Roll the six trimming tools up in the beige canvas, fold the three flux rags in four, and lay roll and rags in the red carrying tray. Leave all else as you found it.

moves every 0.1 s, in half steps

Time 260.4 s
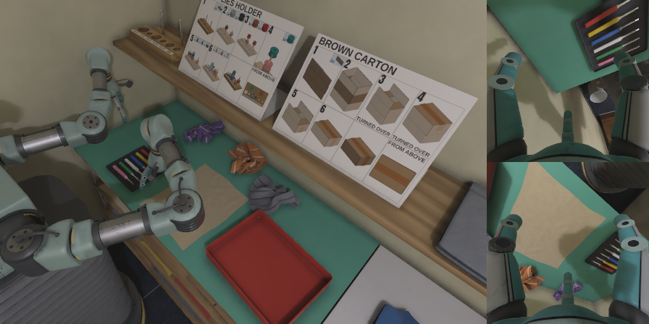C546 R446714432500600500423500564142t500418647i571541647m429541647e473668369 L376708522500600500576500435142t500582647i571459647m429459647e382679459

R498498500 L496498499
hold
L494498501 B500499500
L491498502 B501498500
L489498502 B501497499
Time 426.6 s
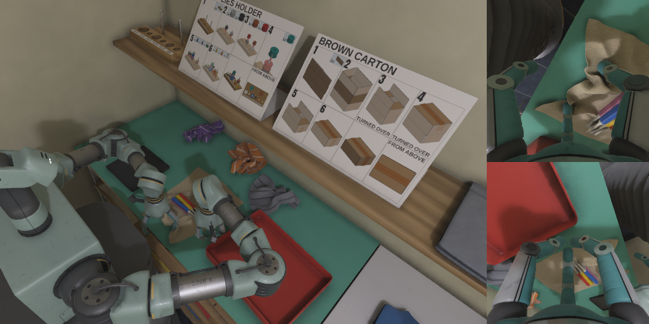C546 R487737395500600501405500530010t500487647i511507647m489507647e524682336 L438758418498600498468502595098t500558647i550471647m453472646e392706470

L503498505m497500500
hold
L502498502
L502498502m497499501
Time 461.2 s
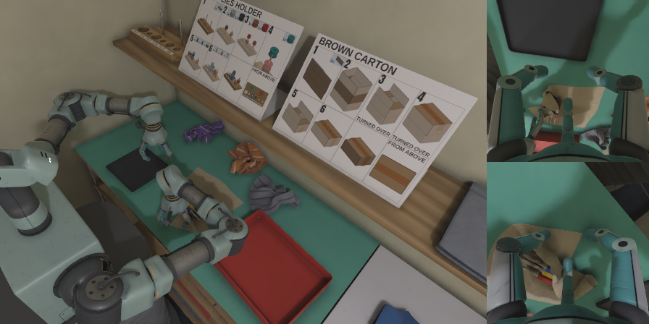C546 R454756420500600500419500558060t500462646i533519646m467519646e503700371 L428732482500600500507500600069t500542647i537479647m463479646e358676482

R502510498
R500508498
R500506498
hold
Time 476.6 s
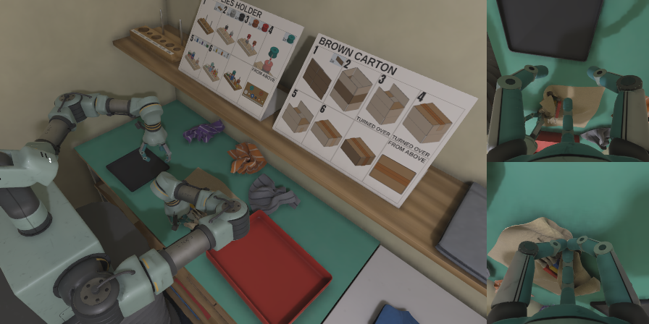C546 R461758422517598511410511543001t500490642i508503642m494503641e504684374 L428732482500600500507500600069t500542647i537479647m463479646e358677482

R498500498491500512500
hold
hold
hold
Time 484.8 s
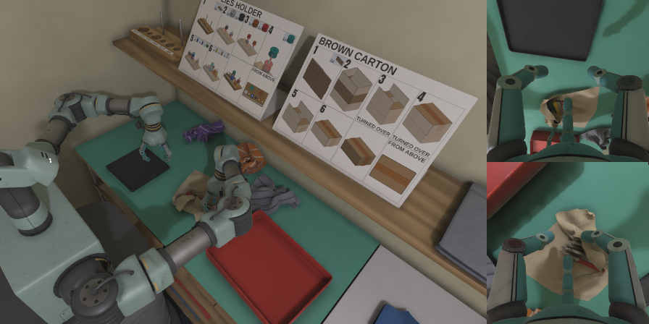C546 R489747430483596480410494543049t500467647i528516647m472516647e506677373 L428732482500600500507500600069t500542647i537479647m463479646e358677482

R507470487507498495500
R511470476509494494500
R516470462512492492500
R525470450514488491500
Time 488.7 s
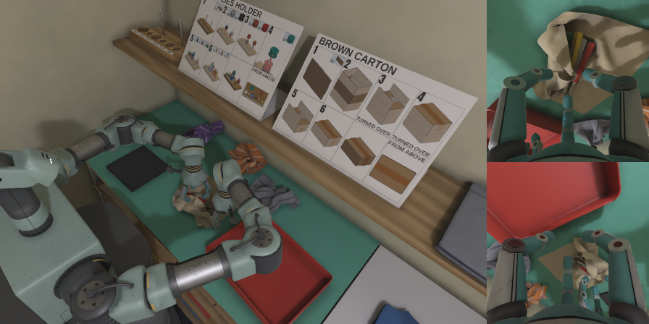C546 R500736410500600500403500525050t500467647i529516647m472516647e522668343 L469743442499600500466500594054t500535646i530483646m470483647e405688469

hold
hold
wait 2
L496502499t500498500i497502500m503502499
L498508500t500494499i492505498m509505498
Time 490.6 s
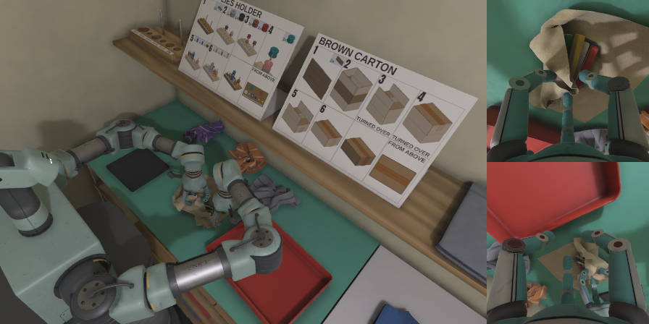C546 R500736410500600500403500525050t500467647i529516647m472516647e522668343 L469751443499600500466500594039t500527647i524486646m476486646e404693468

Lt500495500i496502500
Lt500495500i496503500m504502500
Lt500495500i496503500m504502500
Lt500495500i496502500m504502500
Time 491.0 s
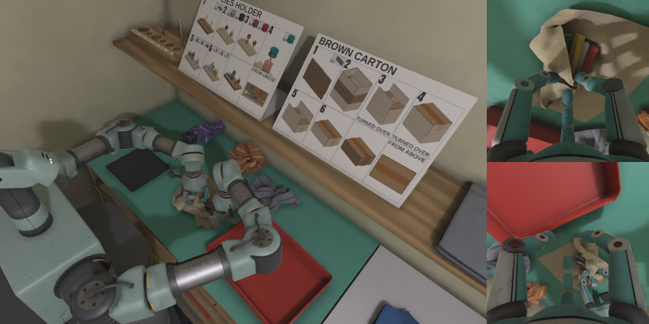C546 R500736410500600500403500525050t500467647i529516647m472516647e522668343 L469750442499600500466500594029t500522647i520489646m480489646e404693468

Lt500495500i496502500m504502500
Lt500495500i496502500m504502500
Lt500495500i496502500m504502500
Lt500495500i496503500m504503500
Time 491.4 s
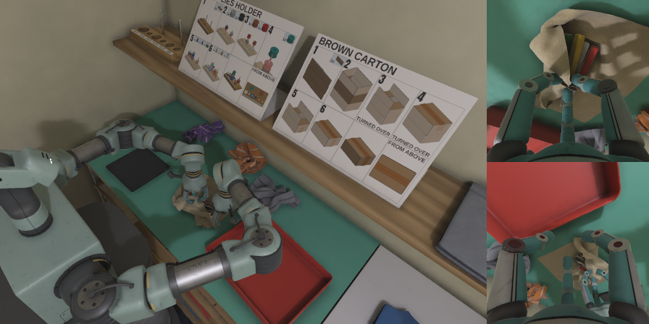C546 R500736410500600500403500525050t500467647i529516647m472516647e522668343 L469750443499600500466500594018t500515647i515491647m485491647e404693468

Lt500495500i496503500m504503500
Lt500495500i496503500m504503500
Lt500495500i495502500m505502500
Lt500495500i495502500m505502500
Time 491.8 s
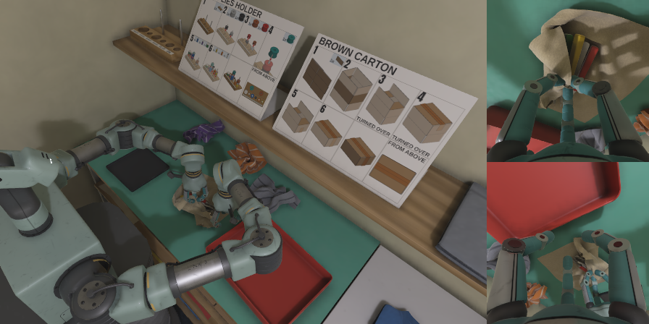C546 R500736410500600500403500525050t500467647i529516647m472516647e522668343 L469750443499600500466500594005t500509647i510494647m490494647e404693468

Lt500494500i495503500m505503500
Lt500494500i495503500m505503500
Lt500493499i494504499m506504499
Lt500497498i492505498m507505498
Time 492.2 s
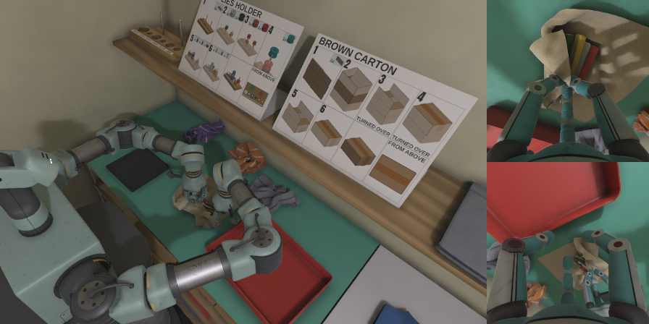C546 R500736410500600500403500525050t500467647i529516647m472516647e522668343 L469750443499600500466500594002t500507649i509495649m491494649e404693468

Lt500490495i489507494m510507494
Lt500479488i477514484m523514484
Lt500469480i467519471m533519471
Lt500467477i464521466m536521467
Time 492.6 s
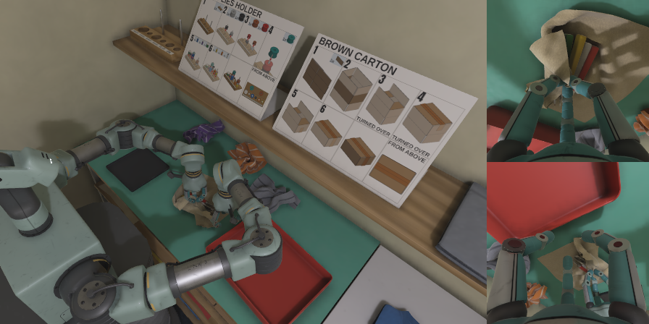C546 R500736410500600500403500525050t500467647i529516647m472516647e522668343 L469750443499600500466500594001t500507649i508495649m492495649e404693468

Li464521467
Lt500468478
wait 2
L496494499497500495500
L496490501494498491500
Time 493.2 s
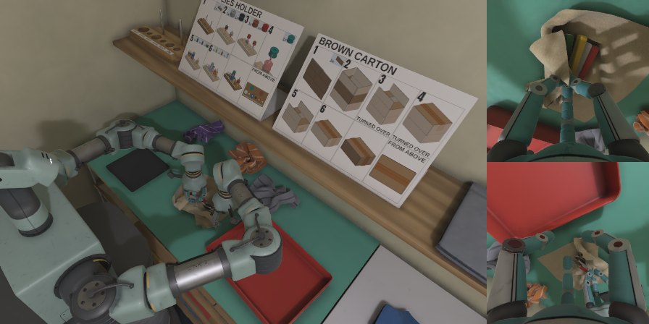C546 R500736410500600500403500525050t500467647i529516647m472516647e522668343 L469750442500600500466500594001t500507649i508495649m492495649e403693468

L493484503489498485500
L491478502484500480500
L489474502480500477500
L489472502479500475500
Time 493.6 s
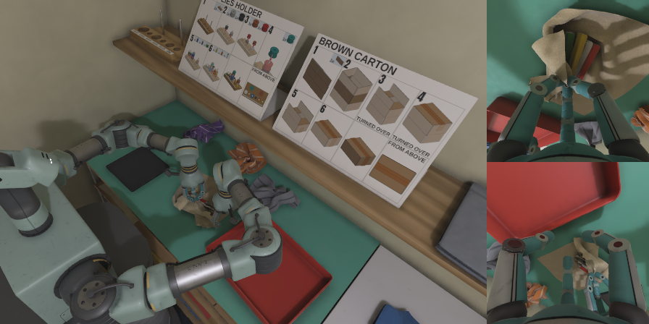C546 R500736410500600500403500525050t500467647i529516647m472516647e522668343 L468748443509599492466511594001t500507649i508495649m492495649e397696471

L489472504481500476500
L489474504481500476500
L489474502481500476500
L491474502481500476500
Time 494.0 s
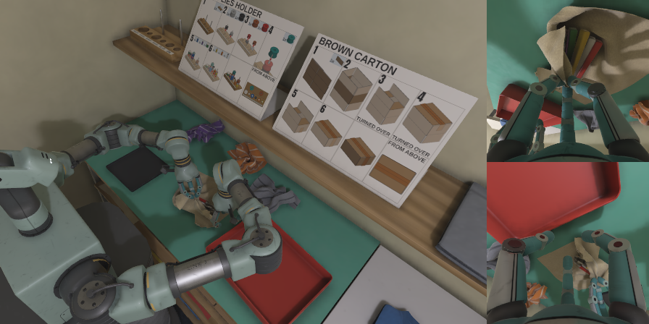C546 R500736410500600500403500525050t500467647i529516647m472516647e522668343 L467744443521596482468524592001t500506649i508495649m492494649e388701474

L491476502482500478500
L493480503485500483500
hold
hold
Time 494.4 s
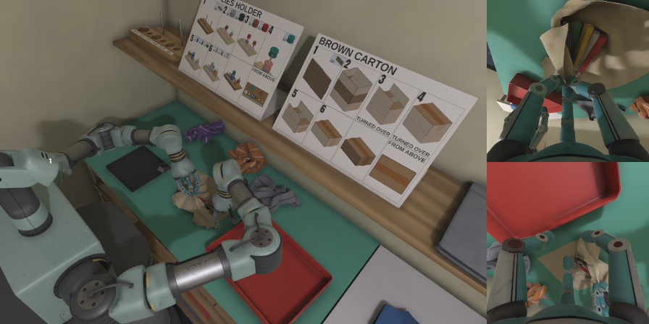C546 R500736410500600500403500525050t500467647i529516647m472516647e522668343 L467740443532591472472537589001t500506649i508495649m492494649e381705475

L498496498
hold
hold
hold
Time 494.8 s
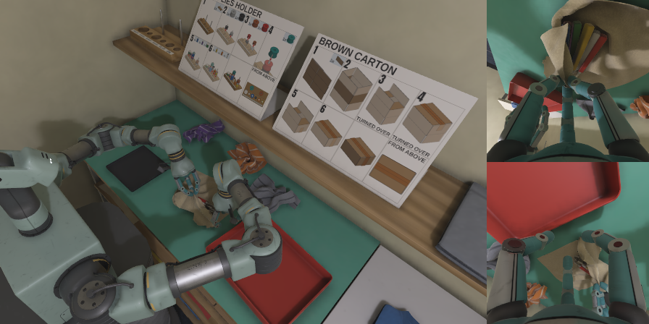C546 R500736410500600500403500525050t500467647i529516647m472516647e522668343 L467740443533590472472538588001t500506649i508495649m492494649e381705475

hold
L499498496
hold
hold
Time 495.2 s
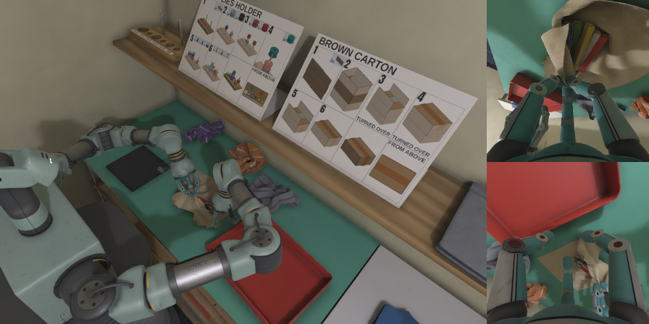C546 R500736410500600500403500525050t500467647i529516647m472516647e522668343 L467740443533590472472538588001t500506649i508495649m492494649e381705475

hold
hold
hold
hold
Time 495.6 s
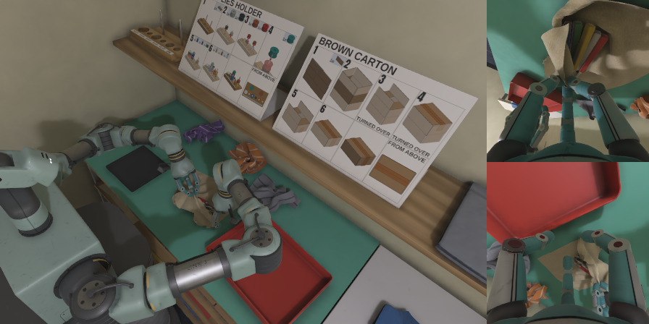C546 R500736410500600500403500525050t500467647i529516647m472516647e522668343 L467740443533590472472538588001t500506649i508495649m492494649e381705475

hold
hold
hold
hold
hold
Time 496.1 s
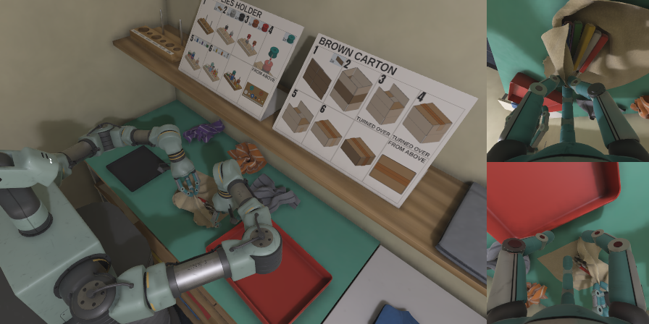C546 R500736410500600500403500525050t500467647i529516647m472516647e522668343 L467740443533590472472538588001t500506649i508495649m492494649e381705475

hold
hold
hold
hold
hold
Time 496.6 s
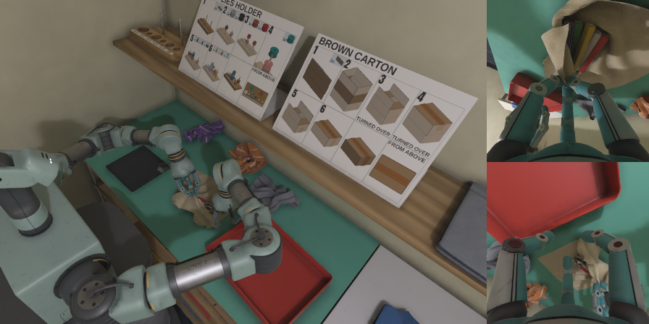C546 R500736410500600500403500525050t500467647i529516647m472516647e522668343 L467740443533590472472538588001t500506649i508495649m492494649e381705475

hold
hold
hold
hold
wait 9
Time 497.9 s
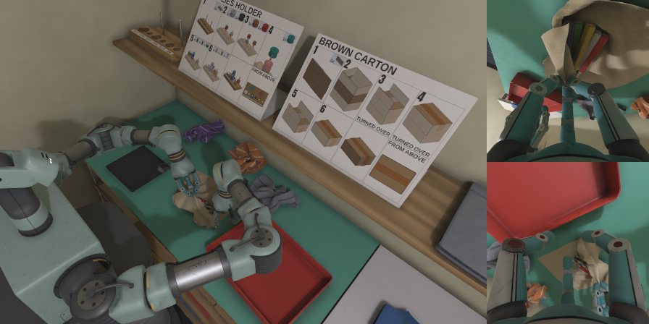C546 R500736410500600500403500525050t500467647i529516647m472516647e522668343 L467740443533590472472538588001t500506649i508495649m492494649e381705475

hold
hold
hold
hold
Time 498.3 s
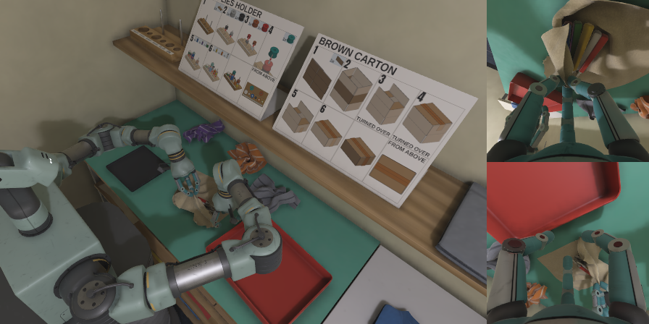C546 R500736410500600500403500525050t500467647i529516647m472516647e522668343 L467740443533590472472538588001t500506649i508495649m492494649e381705475

hold
hold
hold
hold
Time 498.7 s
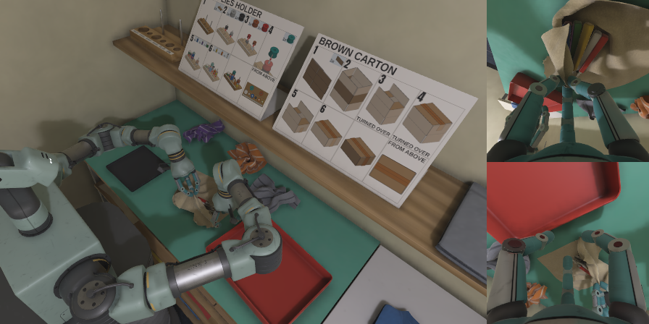C546 R500736410500600500403500525050t500467647i529516647m472516647e522668343 L467740443533590472472538588001t500506649i508495649m492494649e381705475

hold
hold
hold
hold
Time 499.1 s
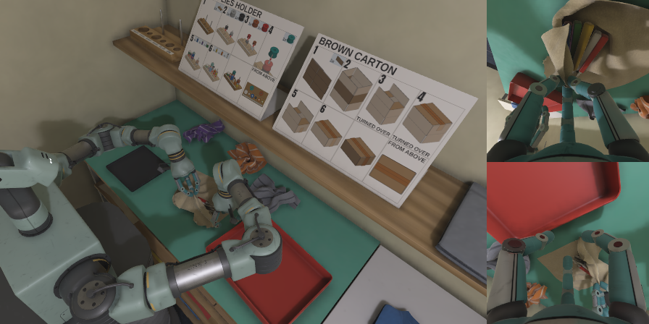C546 R500736410500600500403500525050t500467647i529516647m472516647e522668343 L467740443533590472472538588001t500506649i508495649m492494649e381705475

hold
hold
hold
hold
